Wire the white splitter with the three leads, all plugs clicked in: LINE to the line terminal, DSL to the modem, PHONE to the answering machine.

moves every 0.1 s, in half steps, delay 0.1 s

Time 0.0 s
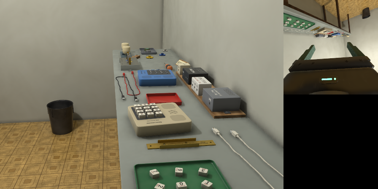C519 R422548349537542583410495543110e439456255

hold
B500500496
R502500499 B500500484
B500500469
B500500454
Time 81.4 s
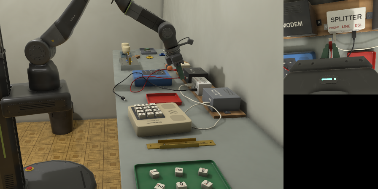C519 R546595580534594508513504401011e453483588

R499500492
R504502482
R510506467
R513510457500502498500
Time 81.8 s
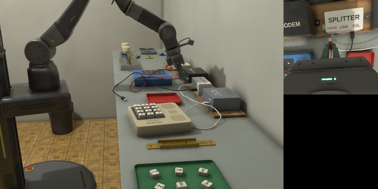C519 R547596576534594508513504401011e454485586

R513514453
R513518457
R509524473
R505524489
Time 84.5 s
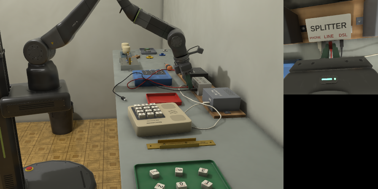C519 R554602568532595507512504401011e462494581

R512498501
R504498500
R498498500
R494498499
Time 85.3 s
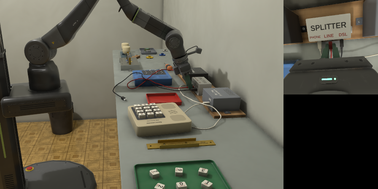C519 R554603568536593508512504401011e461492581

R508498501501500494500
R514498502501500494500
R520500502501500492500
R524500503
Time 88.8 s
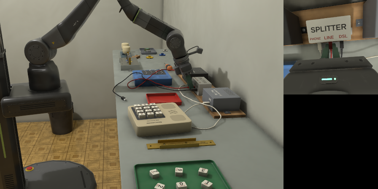C519 R555603568536593508513504401011e461492581

R496496502
R498492502500502500500
R494484501500504500500
R486464498500506500500
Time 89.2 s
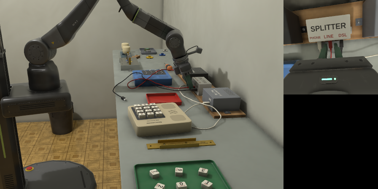C519 R554602568536593508511504401022e460491581

R478442498500510500500
R462428496500518500500
R443424490500528500500
R423438484502534500500
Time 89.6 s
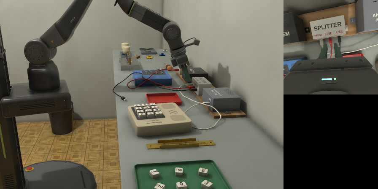C519 R548589567536593504501504400022e450481582

R410462478502536498500
R402482475500538500500
R398490475500538500500
R398492475502538500500
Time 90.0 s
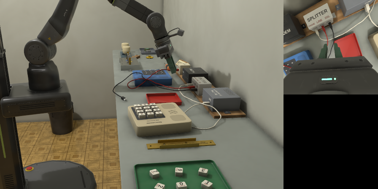C519 R529582562537593495474505404022e435470582

R396494475502538500500
R398494475502538500500
R398494475500538500500
R398496475500538500500
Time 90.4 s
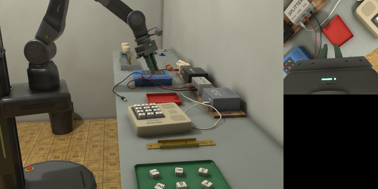C519 R507581556534593486448507415022e421463582

R398498475502538500500
R404512475502538500500
R414532476502538500500
R434552479500534500500
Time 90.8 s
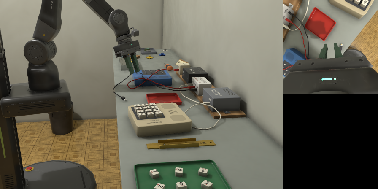C519 R486583551530593478426508433022e411459581

R456564483500528500500
R473560491500520500500
R486544496500512500500
R494524499
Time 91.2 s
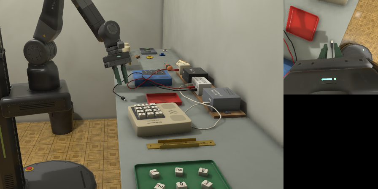C519 R478595547525593473415508447022e420463579

R498508500502502500500
hold
hold
hold
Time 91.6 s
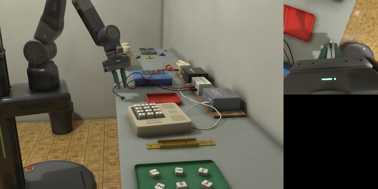C519 R478597547525593474415508449022e421463579

R498506502
R498516504
R499530508498502500500
R499540510
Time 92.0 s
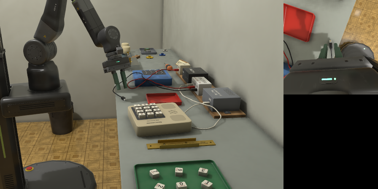C519 R478599548524593473414508449022e425465578

R499542510
R499536506
R500528504
R500520502
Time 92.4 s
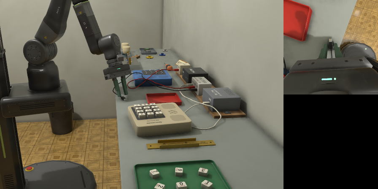C519 R478608549524593472414507449022e433469572

hold
hold
R500500502502500500478
hold
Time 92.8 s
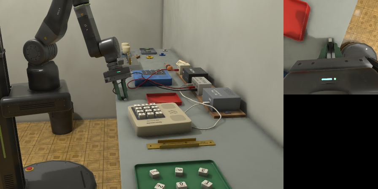C519 R478610550524593473414507449022e434470571

hold
hold
hold
hold
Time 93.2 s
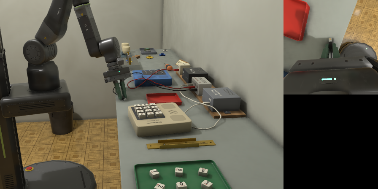C519 R478610550524593473414507449011e434470572

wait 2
R500488500500498498500
R500476500500496498500
R498466498498494500500
R496462500498494500500
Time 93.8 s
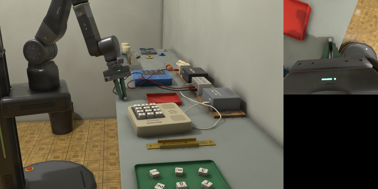C519 R478607549525593474415508448011e430468574

R496458500500494500500
R496456500500492500500
R496452500498492502500
R496448500498490502500
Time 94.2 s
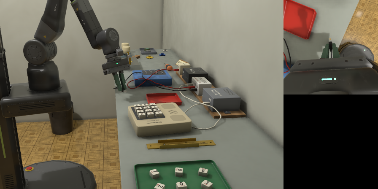C519 R477598549527593475418508443011e420463579

R496446500498490502500
R498440502498488500500
R507422509500484500500
R518406518500476502500
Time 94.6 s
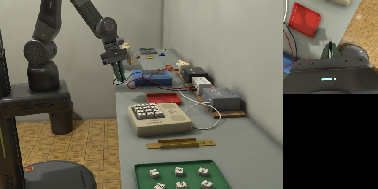C519 R477585549528593476423507436011e405458582

R538408534498470502500
R557424549498468502500
R574448558498470502500
R583468565498470502500
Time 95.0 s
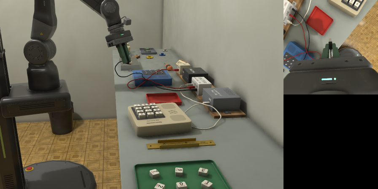C519 R486567557532593482439505421011e398456584

R587484570498472500500
R587494572500474500500
R587498570500474500500
R587498570498474500500
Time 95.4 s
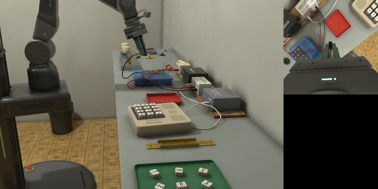C519 R505564572534593487456504410011e411459587

R585496572498474500500
R585498572498474500500
R585504572500474500500
R581514571500472500500
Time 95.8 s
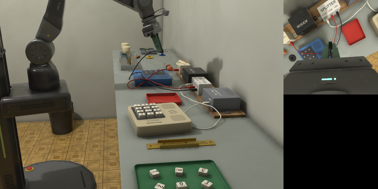C519 R524564588535593492474502403011e425465593

R571536568500470500500
R557558565498470500500
R540580555498472500500
R523592545500476498500
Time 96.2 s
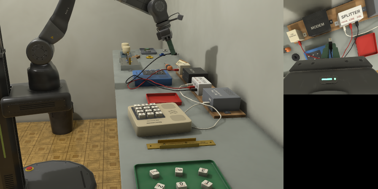C519 R539574602535594499496501400011e439474599

R512588534500480498500
R507574525500482500500
R502552518500486500500
R501532512500492500500
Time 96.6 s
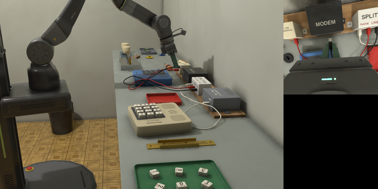C519 R542592609535594504511500401011e448481603

R499514506
hold
hold
hold
R499500508
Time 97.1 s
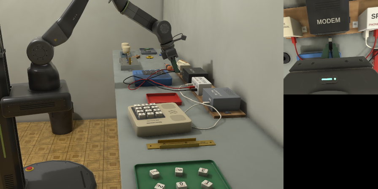C519 R542595610535593505513500401011e449483604

R500504520
R502512536
R503518547
R502526538
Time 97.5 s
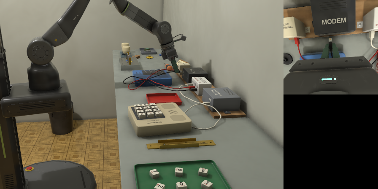C519 R543597617535594505513500401011e450485607

R503528525
R507522511500500500500
R510512505
R510504501
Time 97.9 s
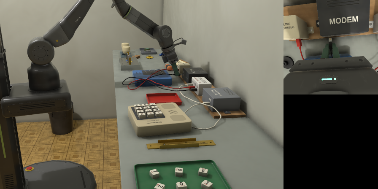C519 R545602621535594504513500401011e453488610

R508500499
R508498501
R508498501
hold
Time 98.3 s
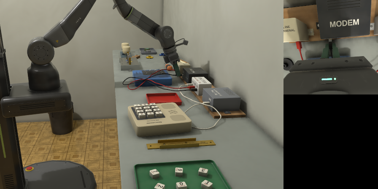C519 R547602621535594504513500401011e455490610

hold
hold
R504498500
R510498501500500498500
R514498502
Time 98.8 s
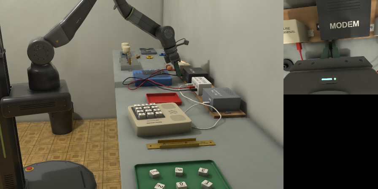C519 R547602621534594504513500401011e455490610

R516498502500500496500
R518498502
R516498502
R516498502501500494500
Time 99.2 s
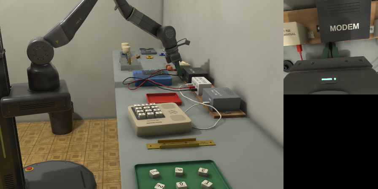C519 R548602621534594504513500401011e456491610

hold
R516498502
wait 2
R510498501500500496500
R506498501
R500498500500500498500
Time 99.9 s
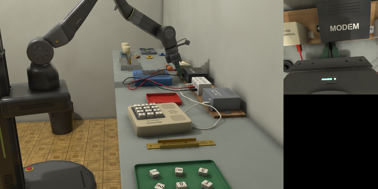C519 R548602621535594504513500401011e456491610

R496498498
R494498497
R494498497500500500500
hold
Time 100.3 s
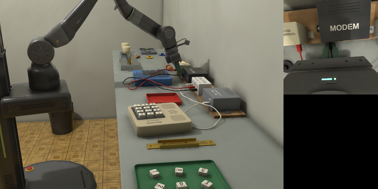C519 R548602621536593504513500401011e455490610

hold
R494498499500500502513
hold
hold
R494498497500500500500
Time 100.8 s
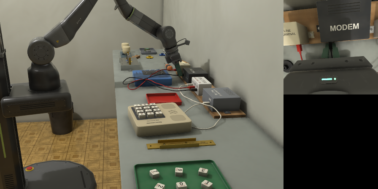C519 R548603621535594504513500401023e455490610

hold
hold
R498498500
R496488500
R490474499500500500503
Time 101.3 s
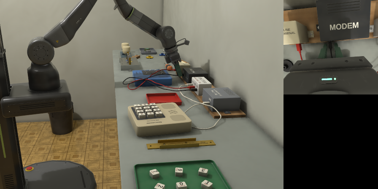C519 R548602621535594504513500401024e455490610

R482452498
R470432497500500500509
R454416495
R444410494500500500505
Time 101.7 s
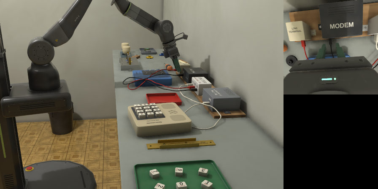C519 R543591620535594504513500401033e446481607

R444418494
R453432493
R464454494
R478472498
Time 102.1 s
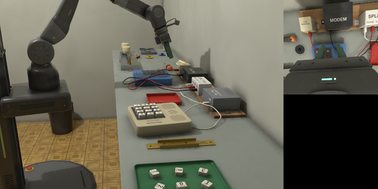C519 R532575619535593504513500401038e433471604

R488488499
R496494500500500500503
hold
hold
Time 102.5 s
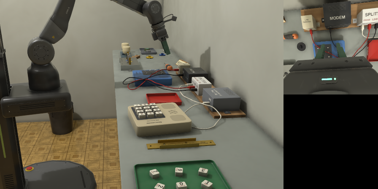C519 R530573619535594504513500401038e432470604

hold
hold
hold
hold
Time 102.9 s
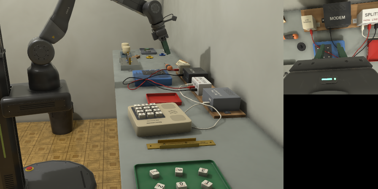C519 R530572619535594504513500401041e432470604

hold
hold
hold
hold
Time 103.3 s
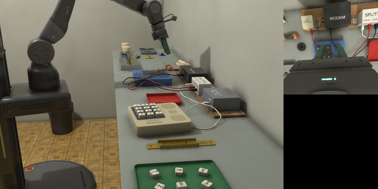C519 R530572619535594504513500401041e432470604

hold
hold
hold
hold
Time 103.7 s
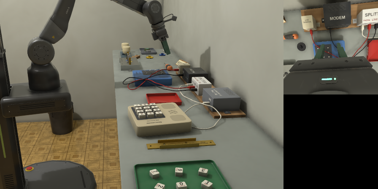C519 R530572619535594504513500401041e432470604

done
